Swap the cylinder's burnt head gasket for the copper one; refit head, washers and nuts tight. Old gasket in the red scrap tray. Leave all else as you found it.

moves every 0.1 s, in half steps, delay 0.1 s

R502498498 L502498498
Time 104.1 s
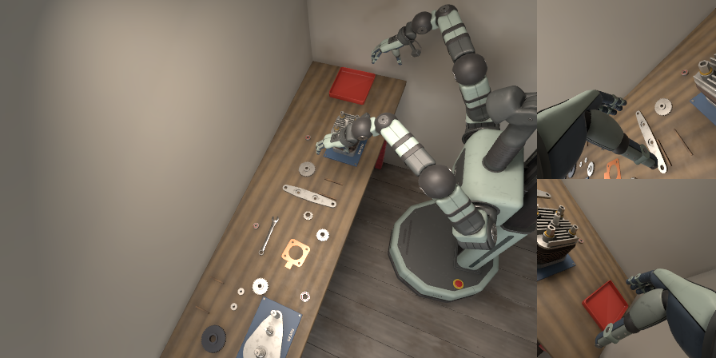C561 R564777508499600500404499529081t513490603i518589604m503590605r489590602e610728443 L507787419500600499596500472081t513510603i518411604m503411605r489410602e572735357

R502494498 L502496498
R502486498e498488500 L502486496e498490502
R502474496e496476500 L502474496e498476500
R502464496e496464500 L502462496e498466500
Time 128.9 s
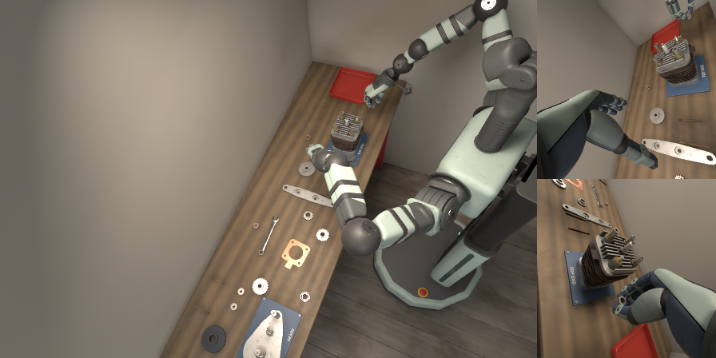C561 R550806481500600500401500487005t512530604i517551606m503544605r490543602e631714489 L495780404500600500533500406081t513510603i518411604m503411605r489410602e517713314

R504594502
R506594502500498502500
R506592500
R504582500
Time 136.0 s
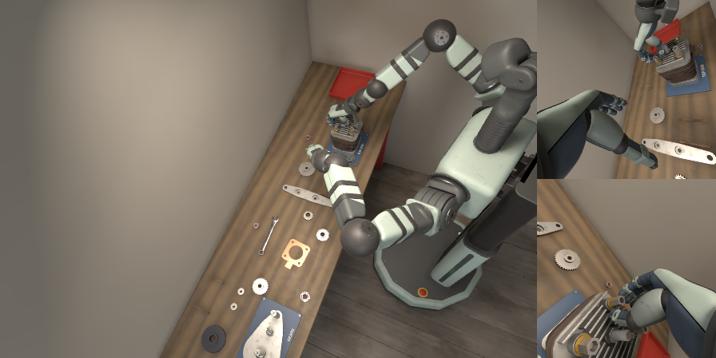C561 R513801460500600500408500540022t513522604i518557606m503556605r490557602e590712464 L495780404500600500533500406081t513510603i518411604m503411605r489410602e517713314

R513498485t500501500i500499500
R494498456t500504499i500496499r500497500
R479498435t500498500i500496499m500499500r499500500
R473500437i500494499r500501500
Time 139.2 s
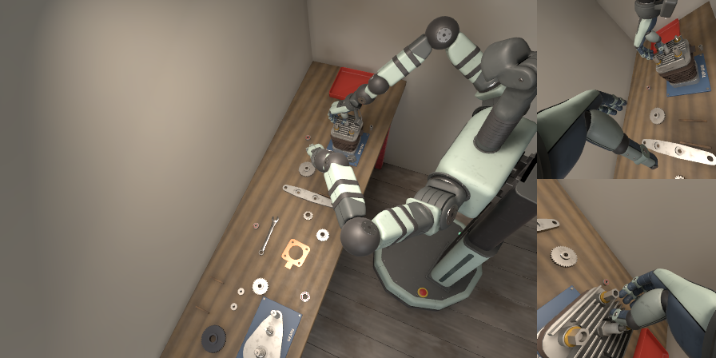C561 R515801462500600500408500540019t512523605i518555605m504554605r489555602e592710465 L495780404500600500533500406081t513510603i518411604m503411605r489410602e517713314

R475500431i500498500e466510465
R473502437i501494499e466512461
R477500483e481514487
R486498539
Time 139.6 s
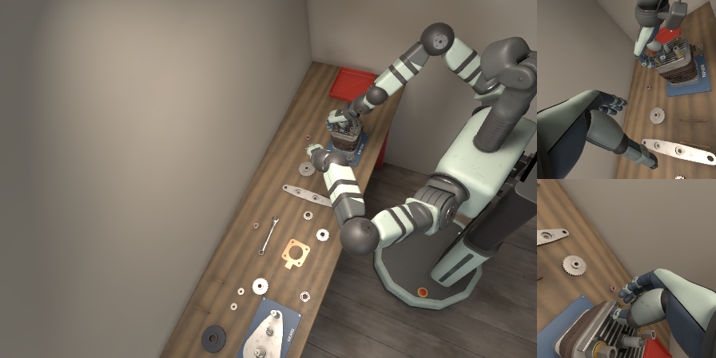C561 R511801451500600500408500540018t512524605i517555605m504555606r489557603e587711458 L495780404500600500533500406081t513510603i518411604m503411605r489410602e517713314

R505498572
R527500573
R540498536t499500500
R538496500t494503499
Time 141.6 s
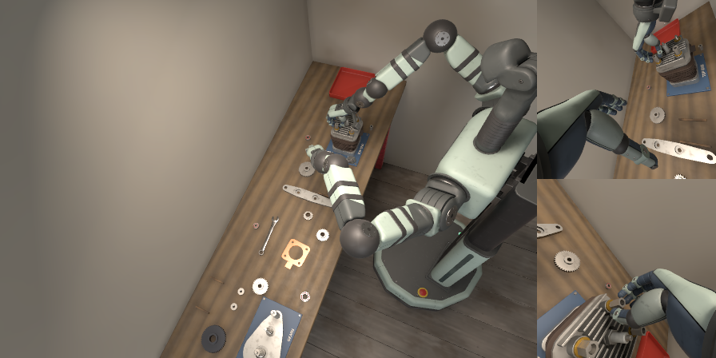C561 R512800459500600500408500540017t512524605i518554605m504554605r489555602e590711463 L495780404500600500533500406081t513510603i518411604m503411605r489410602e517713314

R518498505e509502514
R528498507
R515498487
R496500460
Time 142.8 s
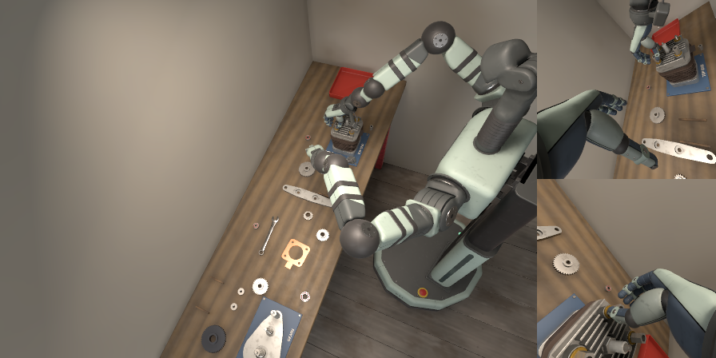C561 R512800463500600500408500540020t515522605i517554605m503554605r489555602e591711465 L495780404500600500533500406081t513510603i518411604m503411605r489410602e517713315

R516498461
R492498444
R475500431
R473502435i501494499
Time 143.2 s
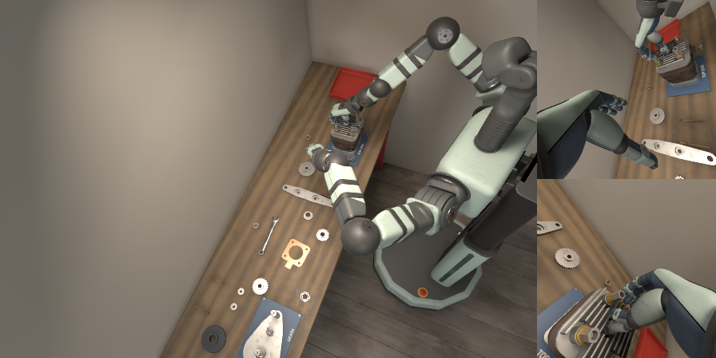C561 R514800458500600500408500540021t512524604i517560606m503555605r489555602e591710462 L495780404500600500533500406081t513510603i518411604m503411605r489410602e517713314

R477500485
R486498543m500499500e499518522
R507498576e518514545
R525500571
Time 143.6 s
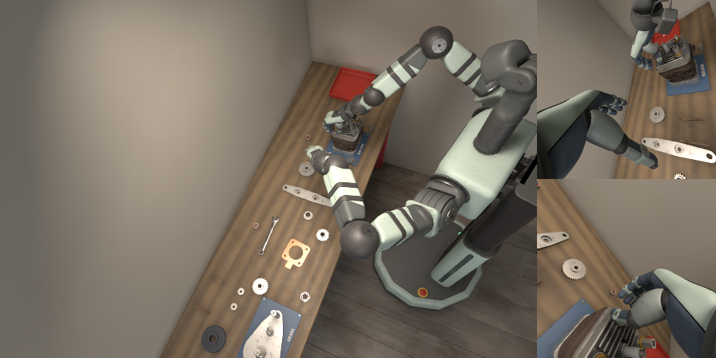C561 R508800454500600500408500540018t512524604i518554605m503555605r489555602e587712459 L495780403500600500533500406081t513510603i518411604m503411605r489410602e517713314

R523498527
R513498481
R505498472t500501500
hold
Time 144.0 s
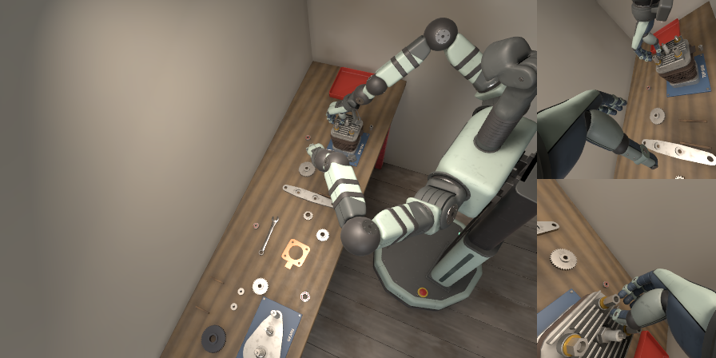C561 R512800461500600500408500540018t512524604i518554605m503554605r489555602e590711464 L495780404500600500533500406081t513510603i518411604m503411605r489410602e517713314

hold
hold
hold
R504498500
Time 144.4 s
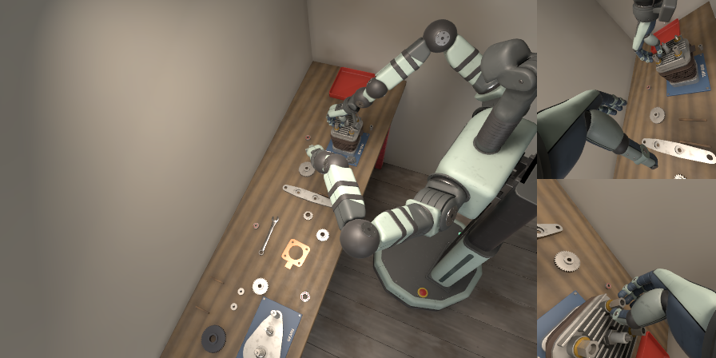C561 R512800459500600500408500540018t512524604i518554605m503554605r489555602e590711463 L495780404500600500533500406081t513510603i518411604m503411605r489410602e517713314

R502498498500502500500t500503500i500497500m500497500r500497500
R502500498t500505500i500496500m500496500r500495500
R502502498i500496500m500495500r500495500
Rt500505500i500496500m500495500r500495500
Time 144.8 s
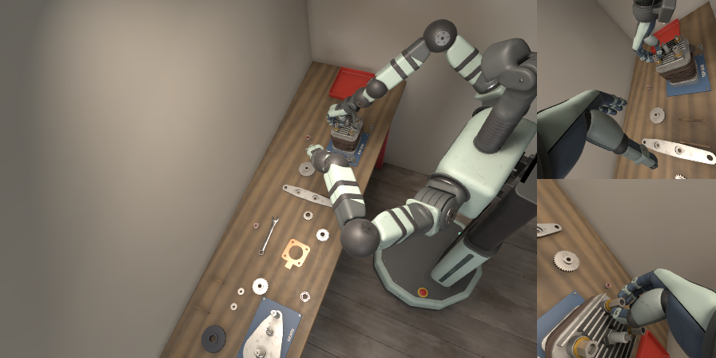C561 R512800459500600500409500540013t512526604i518552605m503552605r489553602e590711463 L495780404500600500533500406081t513510603i518411604m503411605r489410602e517713314

R504500502t501500500i500501500m500495500r500495500
Rt500499500i500501500m500495500r500495500
R504498500m500495500r500495500
R504494500t500502500i500499500m501500500
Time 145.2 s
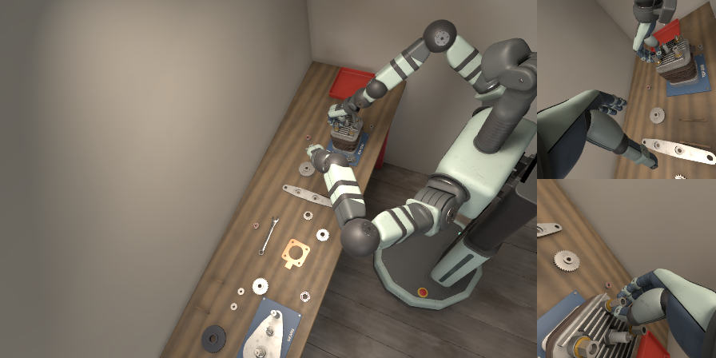C561 R512800459500600500409500540009t513528605i518552605m503546605r489546602e590711463 L495780404500600500533500406081t513510603i518411604m503411605r489410602e517713314

R502488500t501508498i500496499m500500499
R502482500t501510497i500495498m500500499
R504476500t500505499i500496499
R504472502
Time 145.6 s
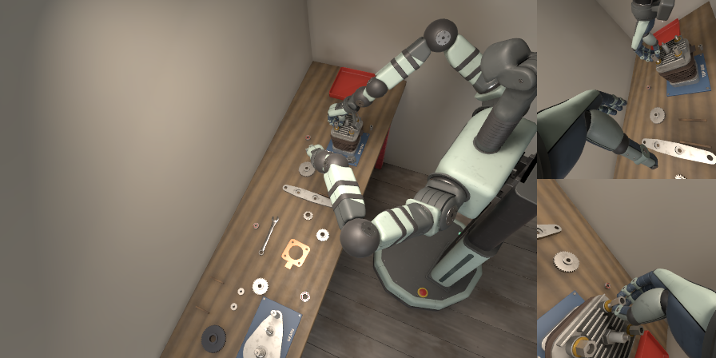C561 R512798459500600500409500540006t513530604i518551605m503545605r489543602e590710463 L495780404500600500533500406081t513510603i518411604m503411605r489410602e517713314

R513472513500498500500i499495499
R527472533500492500500t501504499
R545480556500486500500
R557492576500482500500
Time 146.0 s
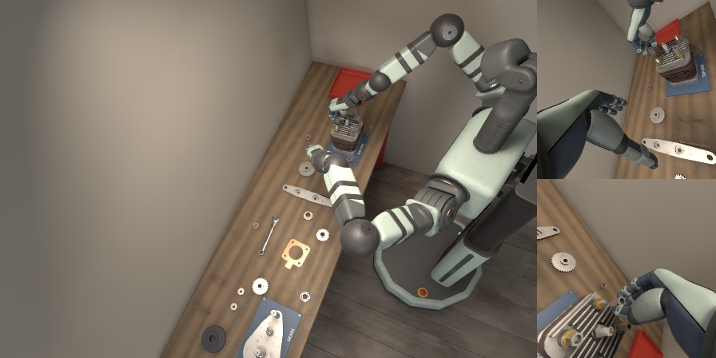C561 R514793462500600500408500538006t512530605i518551606m503545605r489543602e595707465 L495780403500600500533500406081t513510603i518411604m503411605r489410602e517713314

R564500585498480500500
R566502585498480500500
R559514575500480502500
R547534556500480502500
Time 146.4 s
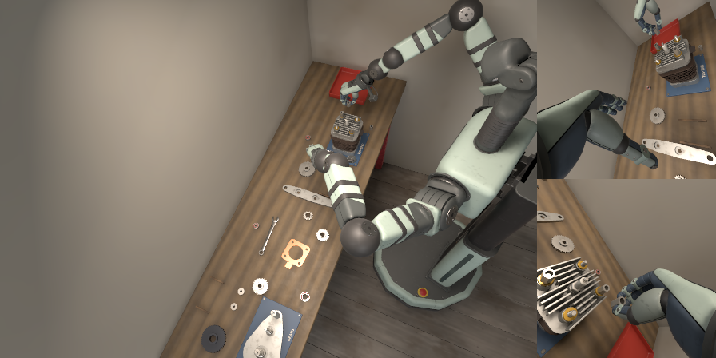C561 R529793482500600500403500523006t512530605i518551606m503545605r489543602e615708480 L495780404500600500533500406081t513510603i518411604m503411605r489410602e517713314

R532560537500480500500e518548543
R517580521500478500500
R509594512500478500500
R508596508500480500500
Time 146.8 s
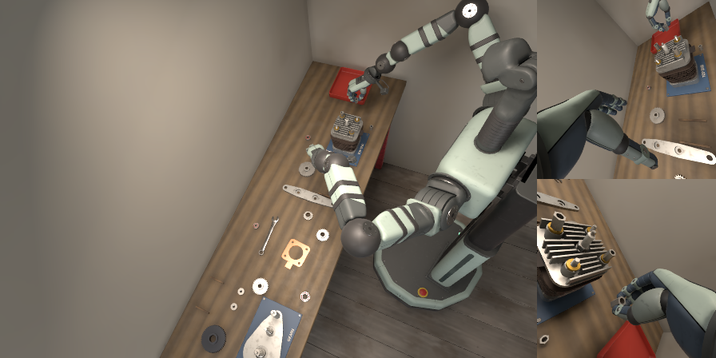C561 R535805489500600500400500509006t512530605i518551606m503545605r489543602e617715487 L495780404500600500533500406081t513510603i518411604m503411605r489410602e517713314

R508596508500480502500
R508594508500480502500
R510590508498482500500
R508580506498484500500
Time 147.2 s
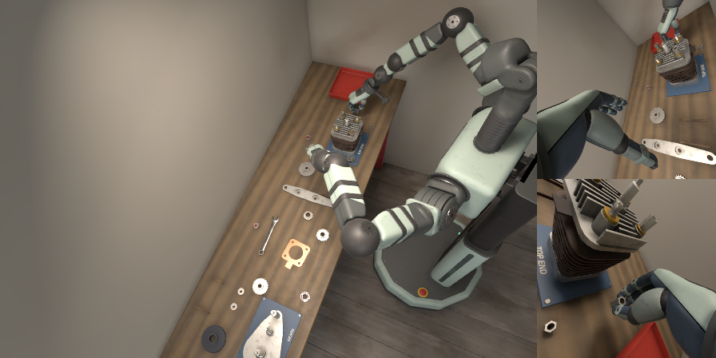C561 R536826491500600500400500494006t512530605i518551606m503545605r489543602e612729491 L495780404500600500533500406081t513510603i518411604m503411605r489410602e517713314

R506564502500490502500
R502546500500496502500
R502530500
R502518498
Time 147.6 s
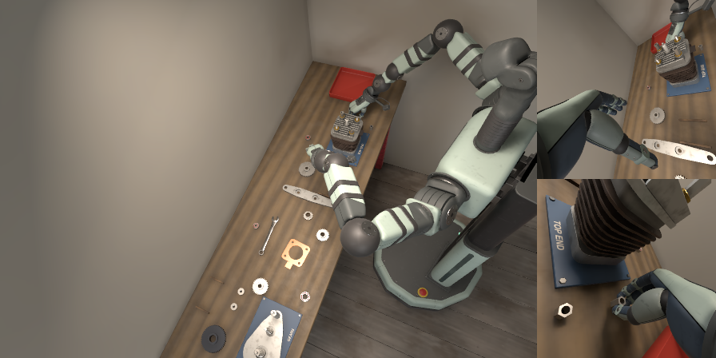C561 R537841492500600500401500486006t512530605i518551606m503545605r489543602e608740493 L495780404500600500533500406081t513510603i518411604m503411605r489410602e517713314

R502510498
hold
R502500500
hold
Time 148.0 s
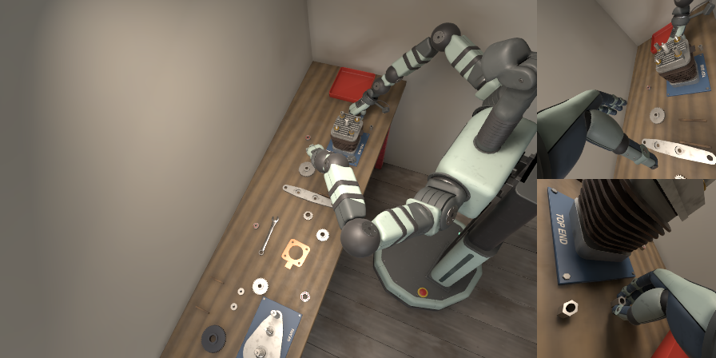C561 R537844492500600499401500486006t512530605i518551606m503545605r489543602e607743493 L495780404500600500533500406081t513510603i518411604m503411605r489410602e517713314

hold
hold
hold
R500498498
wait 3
Rt501502499i500498499
Rt500499500i500499500
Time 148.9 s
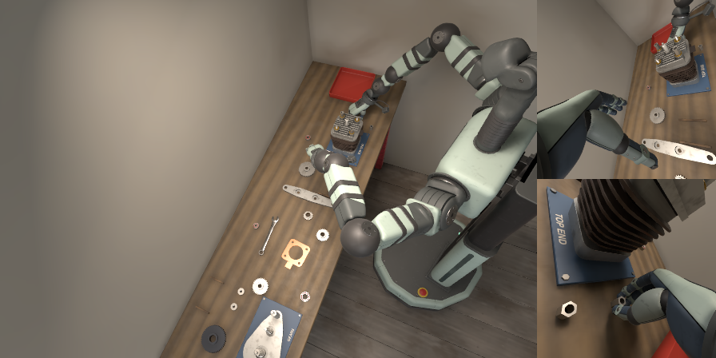C561 R537844492500600500401500486006t512530605i518551606m503545605r489543602e607743492 L495780404500600500533500406081t513510603i518411604m503411605r489410602e517713314

Ri500501500m500501500r500501500
Ri500501500
Rt500499500i500501500m500502500r500502500
Ri500502500m500502500r500502500
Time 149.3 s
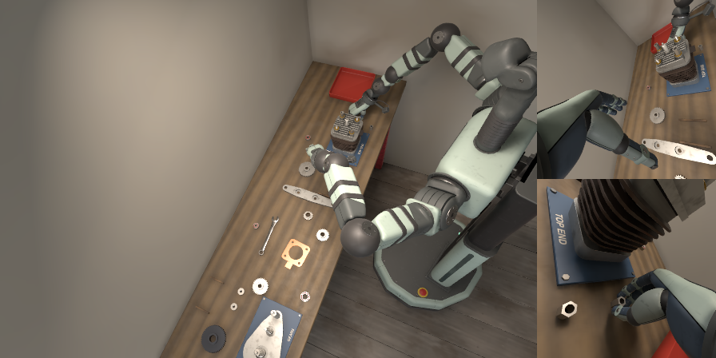C561 R537844492500600499401500486008t512528605i518552606m503546605r489544602e607743492 L495780404500600500533500406081t513510603i518411604m503411605r489410602e517713314

Rt500495500i500505500m500506500r500506500
Rt500494500i500506500m500510501r500510500
Ri500503500r500508500
Rr500508500
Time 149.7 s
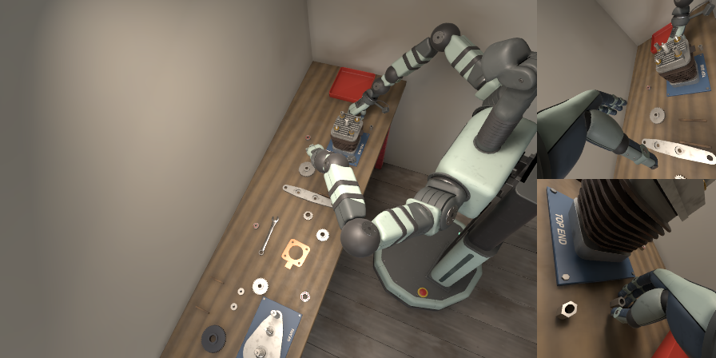C561 R537844492500600499401500486017t512524605i518557606m503551605r489550602e607743492 L495780404500600500533500406081t513510603i518411604m503411605r489410602e517713314

Rt501499500i500499500
hold
hold
hold
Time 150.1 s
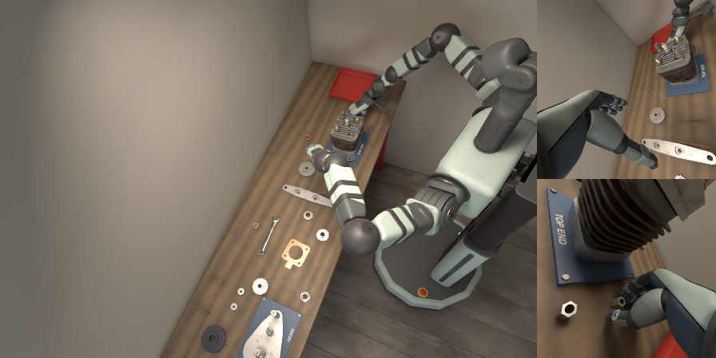C561 R537844492500600500401500486022t513522605i518557606m503556605r489557602e607743492 L495780404500600500533500406081t513510603i518411604m503411605r489410602e517713314

R502496500
R502494500
R504484500
R504466498
R500444496e514464499
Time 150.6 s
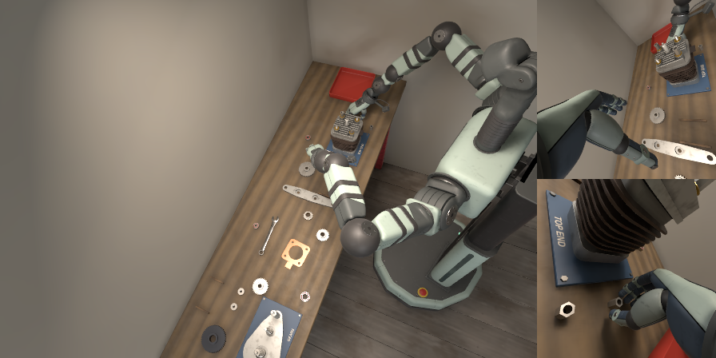C561 R537842492500600499401500486022t513522605i518557606m503556605r489557602e607741493 L495780404500600500533500406081t513510603i518411604m503411605r489410602e517713314

R498422494502500500500e520450497
R496406494502502500500
R494396492
R493392488500502498500
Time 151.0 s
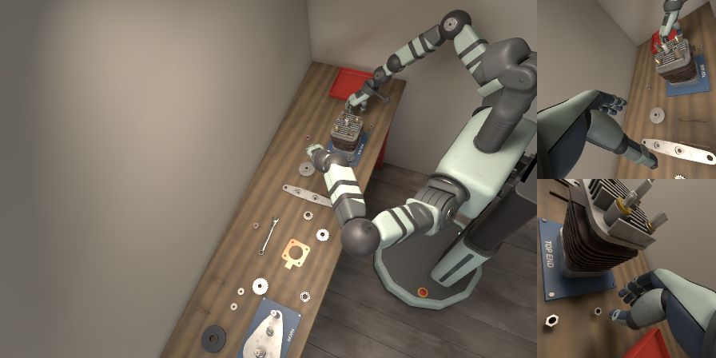C561 R536824491500600500401500487022t513522605i518557606m503556605r489557602e612730492 L495780404500600500533500406081t513510603i518411604m503411605r489410602e517713314

R493390488500504498500
R489396486
R485404481500502500500
R475424469500504500500
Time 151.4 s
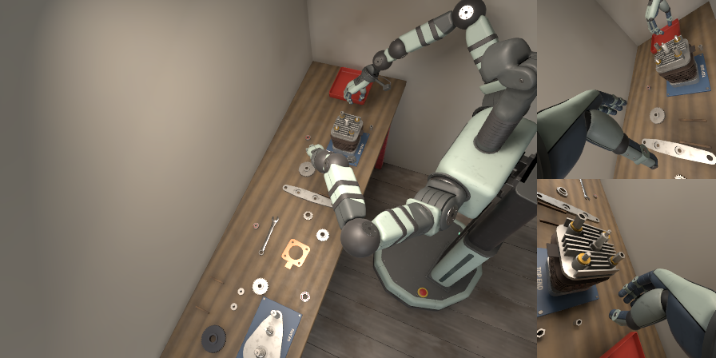C561 R533799487500600500401500489022t513522605i518557606m503556605r489557602e617713485 L495780404500600500533500406081t513510603i518411604m503411605r489410602e517713314

R460450454
R450474446502504500500e455492474
R448494444
R460510454500502500500
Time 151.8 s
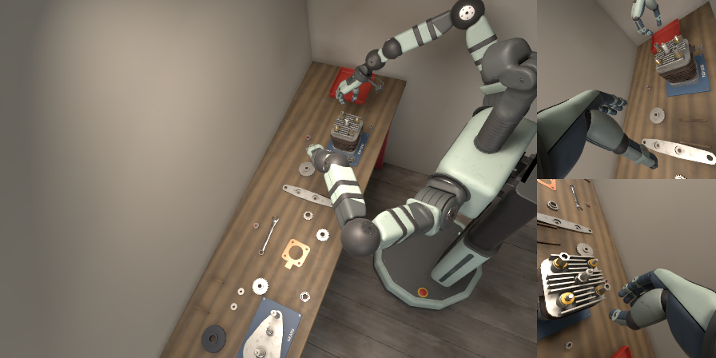C561 R522792476500600501400500492022t513522605i518557606m503556605r489557602e609710479 L495780404500600500533500406081t513510603i518411604m503411605r489410602e517713314

R479522473
R493530486
R502534496
R504530500
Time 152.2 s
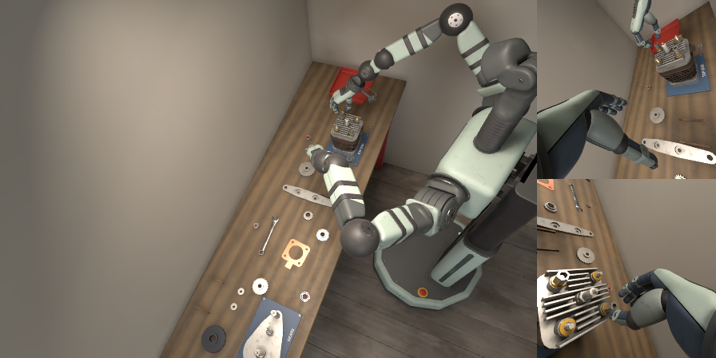C561 R519797472500600500400500492022t513522605i518557606m503556605r489557602e604712478 L495780404500600500533500406081t513510603i518411604m503411605r489410602e517713314

R502522500
R502512500
hold
hold
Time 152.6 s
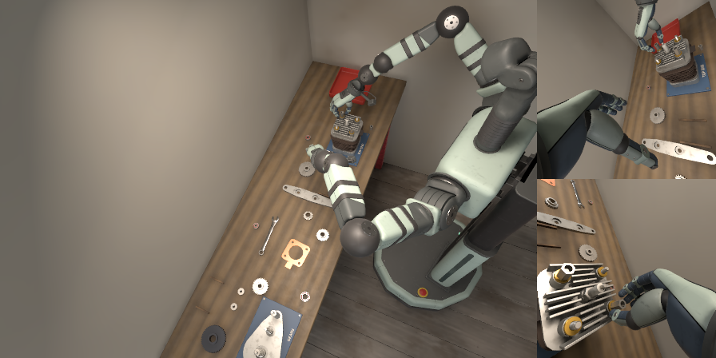C561 R519801473500600500400500492022t513522605i518557606m503556605r489557602e603714479 L495780404500600500533500406081t513510603i518411604m503411605r489410602e517713314

hold
R513500515t500502500i500498500m500498500r500498500
R521500525
R520500497r500498500
R516500461
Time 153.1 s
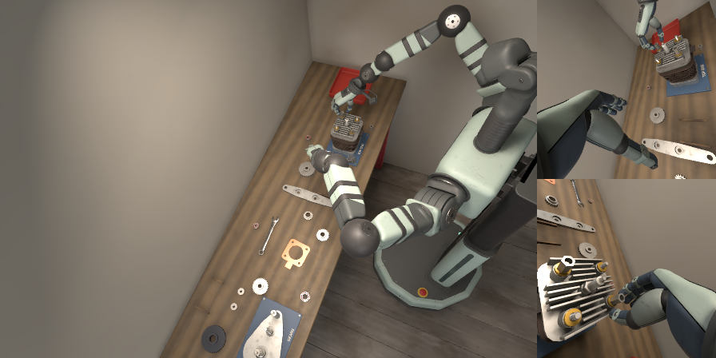C561 R521801475500600500400500492021t513523605i518559606m503555605r489556602e605714480 L495780404500600500533500406081t513510603i518411604m503411605r489410602e517713314

R513500437i500494499
R507498430i500493498
R487498473i500498499m501494498
R467498523r501496499
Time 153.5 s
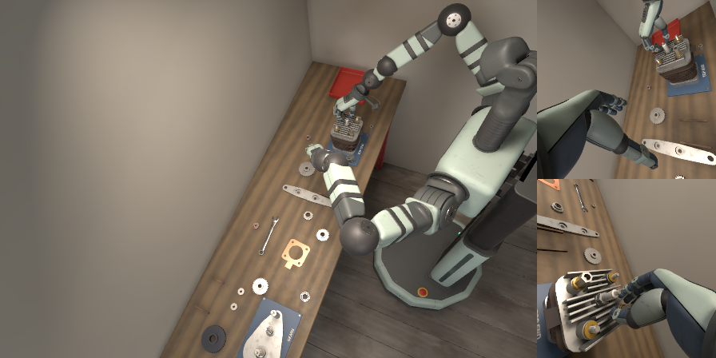C561 R521801464500600500400500492018t513524605i518553605m503555606r489557603e602712476 L495780404500600500533500406081t513510603i518411604m503411605r489410602e517713314

R471500563m500500499
R489502575i500501500m500501500
R518500547
R537498514500500502500t494504499
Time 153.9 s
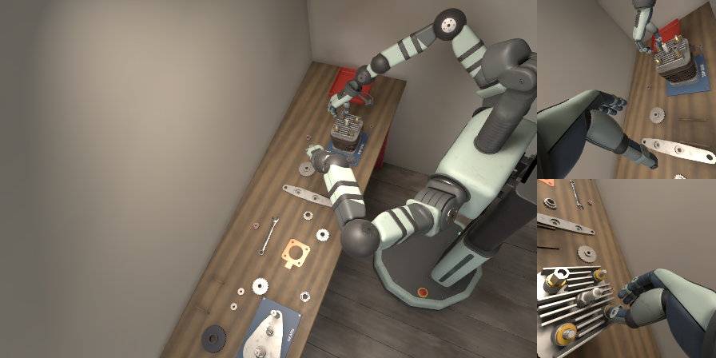C561 R517801474501600500400501492022t518520605i518554605m503554605r490555602e601715478 L495780403500600500533500406081t513510603i518411604m503411605r489410602e517713314

R535496472
R520496447t500501499e502492496
R511498425
R507500430t501500500i501493499
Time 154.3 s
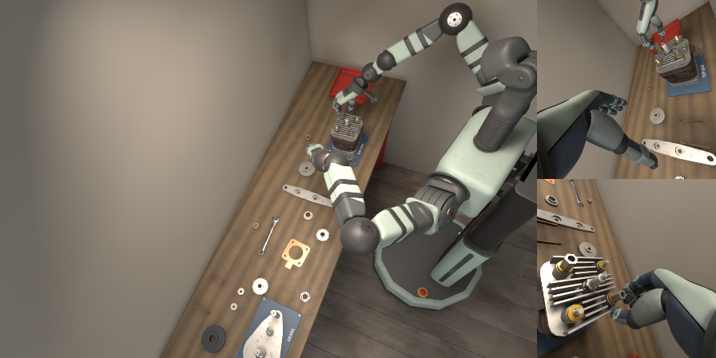C561 R521801473499600500400499493022t512524604i517560606m503556605r490555602e605713479 L495780404500600500533500406081t513510603i518411604m503411605r489410602e517713314

R487500471i500498500m501494498
R467498525m500498500
R471500563
R489502575
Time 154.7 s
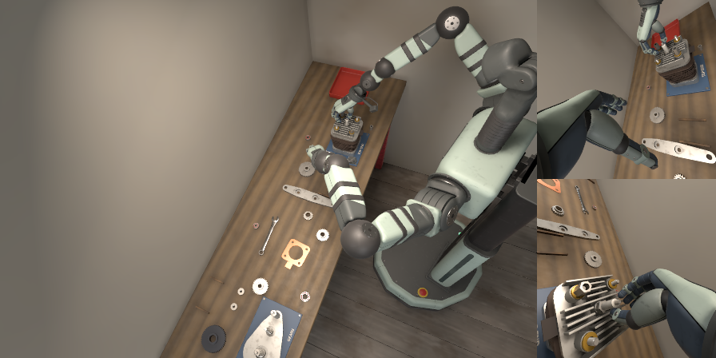C561 R518801467500600500400500492018t513524604i518554605m503555605r490555602e601714477 L495780403500600500533500406081t513510603i518411604m503411605r489410602e517713314

R518498547t499500500
R537496514t494504499
R535496472t498502500
R520496445t500501500
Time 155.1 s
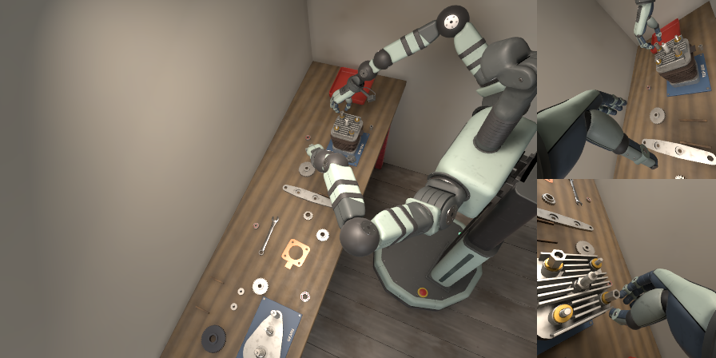C561 R520801477500600500400500492019t513523604i518554605m503555605r490555602e604715480 L495780404500600500533500406081t513510603i518411604m503411605r489410602e517713314

R511500425
R507500428i501493499
R487500471i500498500m501494498
R467498525
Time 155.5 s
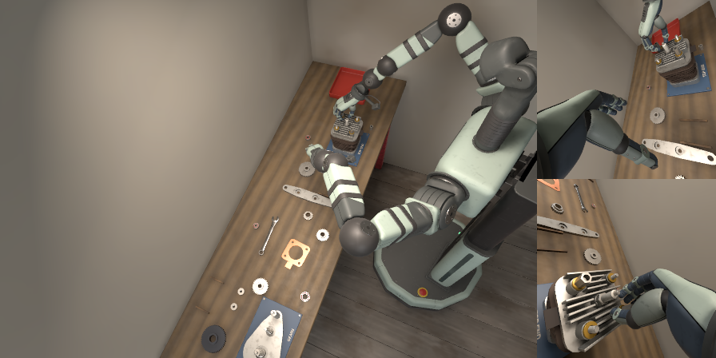C561 R521801465500600500400500492019t513524604i518555605m503556606r489558603e603711477 L495780404500600500533500406081t513510603i518411604m503411605r489410602e517713314

R471500565
R489500575m500501500
R518500547e521512523
R535496512t494504499
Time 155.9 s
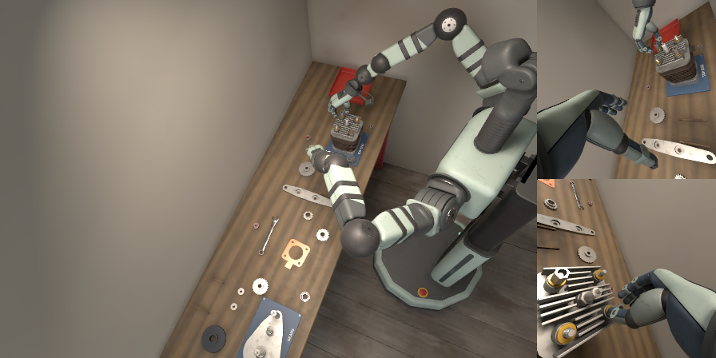C561 R517801475501600500400501492021t517521605i518554606m503554605r490555602e601715478 L495780404500600500533500406081t513510603i518411604m503411605r489410602e517713314

R533496473t498501500
R520496447
R513500425i501497499
R507500430i501494499m501498500
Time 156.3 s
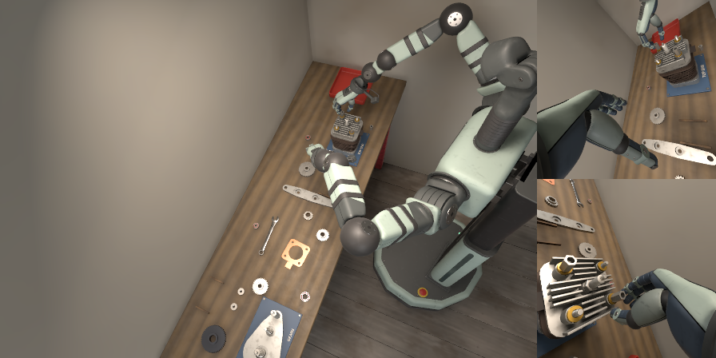C561 R521801473499600500400499492022t512524605i517560607m503556605r490555602e605713479 L495780404500600500533500406081t513510603i518411604m503411605r489410602e517713314

R487500473m501494499r500499500
R467498527m500498500
R471500563i500501500
R489500575
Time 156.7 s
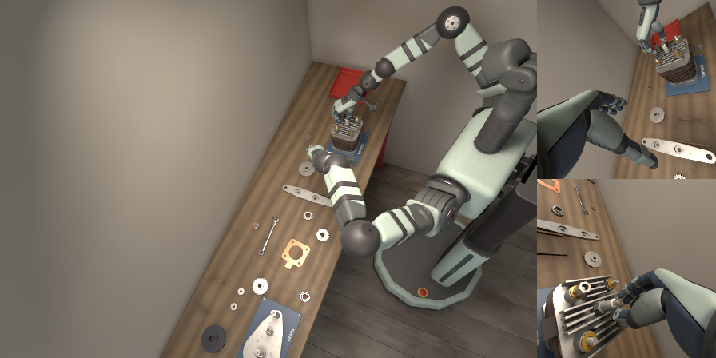C561 R518800467500600500400500492018t512524605i518554605m503554605r489555602e601713477 L495780403500600500533500406081t513510603i518411604m503411605r489410602e517713314

R518498547t500501500
R537496514t496504499
R533498473
R520498445
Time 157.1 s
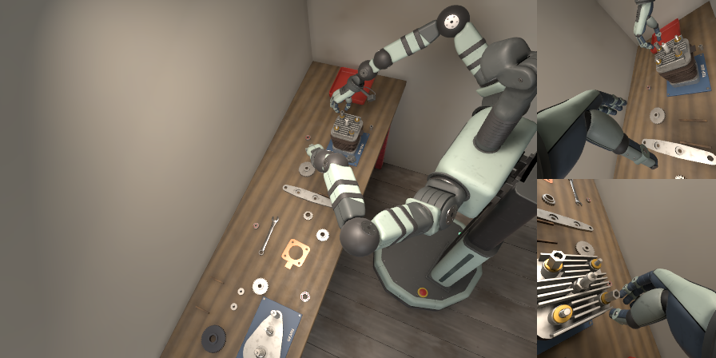C561 R520801477500600500400500492019t513524605i518555605m503554606r489555602e605714480 L495780404500600500533500406081t513510603i518411604m503411605r489410602e517713314

R511498425i500496499
R507500430i500493499
R487500473i500498500m501494498
R467498525m501499499r501496499
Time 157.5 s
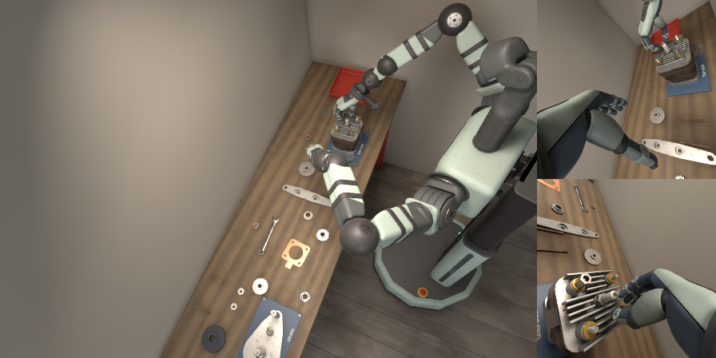C561 R521801465500600500400500492018t512524604i518554605m503556606r489558603e603711477 L495780404500600500533500406081t513510603i518411604m503411605r489410602e517713314

R471500563r500499500
R489502571
R510498536e511510516
R518496497e512500509
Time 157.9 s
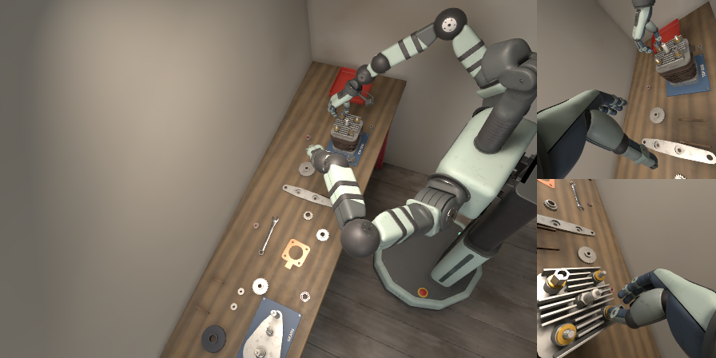C561 R517801474500600500400500492021t517520605i518554606m504555605r489555602e601715478 L495780404500600500533500406081t513510603i518411604m503411605r489410602e517713314

R517498479
hold
hold
hold
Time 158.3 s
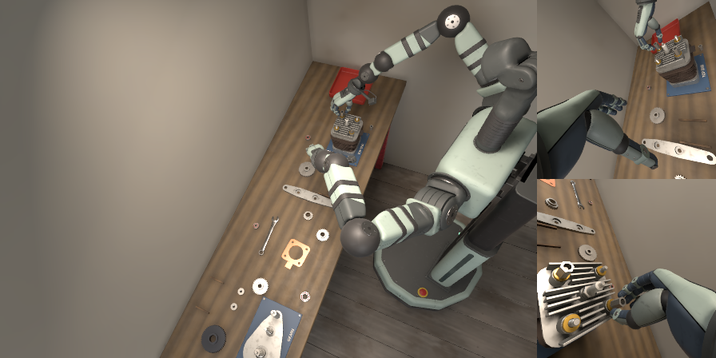C561 R519800473500600500400500492018t512524604i518554606m504555605r489555602e603714479 L495780404500600500533500406081t513510603i518411604m503411605r489410602e517713314

hold
hold
hold
R504498500
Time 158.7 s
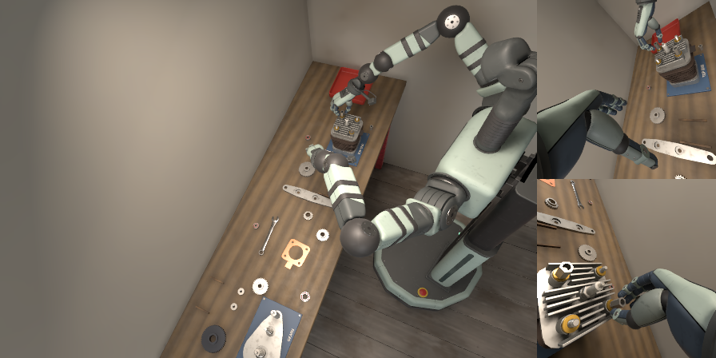C561 R519801473500600500400500492018t512524604i518554606m504555605r489555602e603714479 L495780404500600500533500406081t513510603i518411604m503411605r489410602e517713314

hold
hold
R513500513
R521500521
R520498493
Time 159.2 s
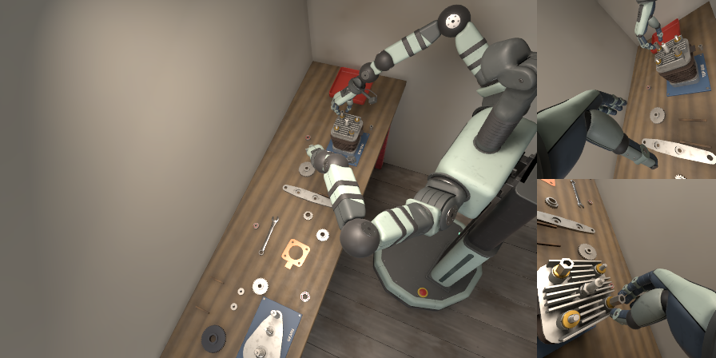C561 R520801475500600500400500492020t512524604i518558606m504555605r489555602e605714480 L495780404500600500533500406081t513510603i518411604m503411605r489410602e517713314

R516500459
R513500435i500494498
R509500432i500494498m500497500
R487498473i500499500m500494499
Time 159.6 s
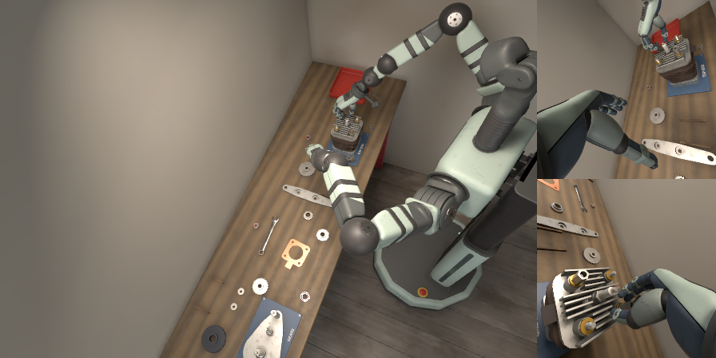C561 R521801468499600500400499493019t512524604i518554605m504557606r488559603e605712478 L495780404500600500533500406081t513510603i518411604m503411605r489410602e517713314

R467498523m500498500
R471500563
R489502575m500501500
R518500547
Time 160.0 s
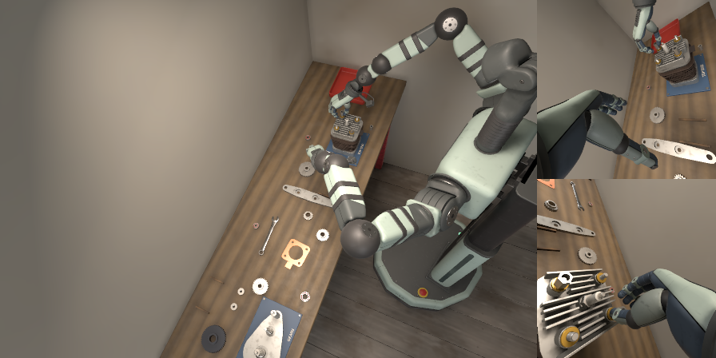C561 R517801474500600500400500492021t517521605i518554606m504554605r489555603e601715478 L495780403500600500533500406081t513510603i518411604m503411605r489410602e517713314

R537496514
R533496473
R520496447
R513500425
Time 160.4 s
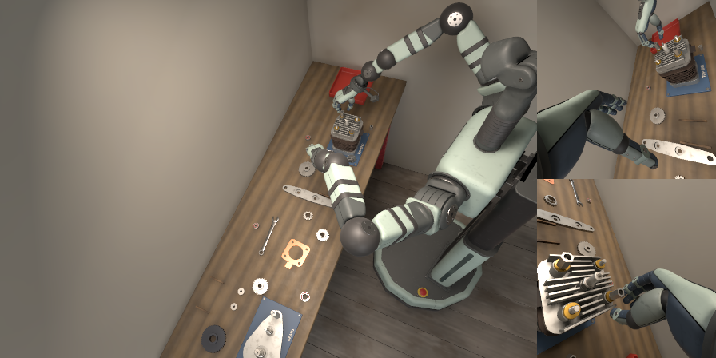C561 R521800473499600500400499493022t512524604i517561607m503556606r489555603e605712479 L495780404500600500533500406081t513510603i518411604m503411605r489410602e517713314

R507500428i501493498
R487500473i500498499m501494498
R467498527
R471500565
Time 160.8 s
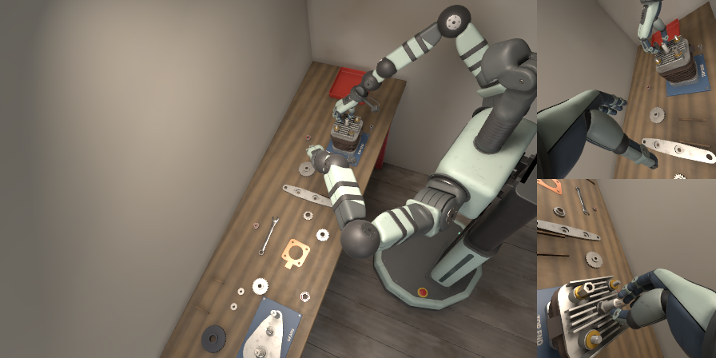C561 R518800467500600501400500492018t512524604i518554605m504555605r489555603e601713476 L495780403500600500533500406081t513510603i518411604m503411605r489410602e517713314

R487502571
R509500534e511512516
R520498489
R517496477
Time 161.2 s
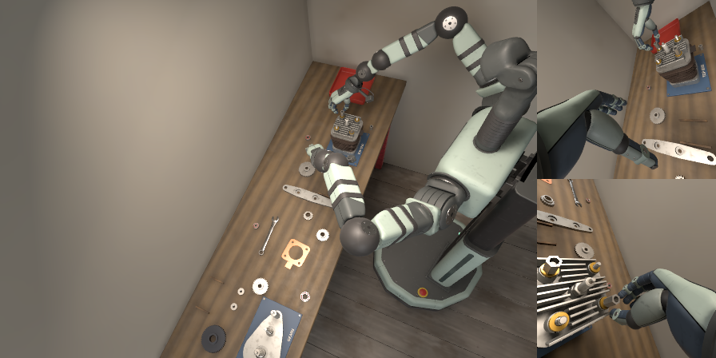C561 R518801476500600500400500492018t512524605i518554605m504554605r489555603e602715479 L495780404500600500533500406081t513510603i518411604m503411605r489410602e517713314

hold
hold
R502500502
Rt500501500m500499500r500497500
